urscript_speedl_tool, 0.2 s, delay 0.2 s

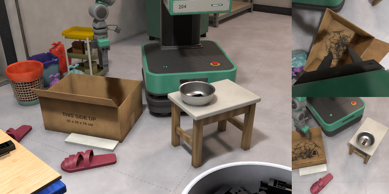R -217 586 1472, 0 100 0, 38 0 -92, 60. Camera 897, -1 46 89, 100 3 0

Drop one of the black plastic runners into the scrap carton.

halt
